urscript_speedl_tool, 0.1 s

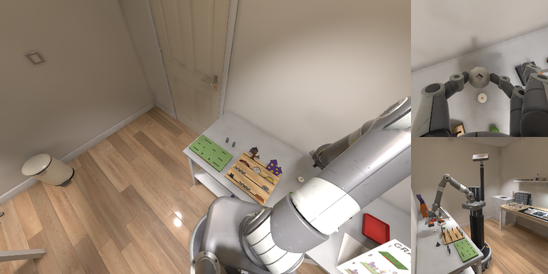R 689 788 373, 51 82 26, 44 1 -90, 42, tips 0 -34 176, 30 98 175, 0 31 178, -30 95 176. Base. Camera 960, 0 81 58, 100 0 0

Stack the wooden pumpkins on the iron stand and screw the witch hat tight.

speedl(in_tool([0.094, 0.251, 0.016, -0.52, -0.06, 0.74]), a=5)
rq_move(210)
set_thumb([0.000, 0.000, 0.000])
set_index([0.000, -0.019, 0.000])
set_middle([0.000, 0.000, 0.000])
set_ring([0.000, 0.000, 0.000])
set_base([0.000, 0.000, 0.00])
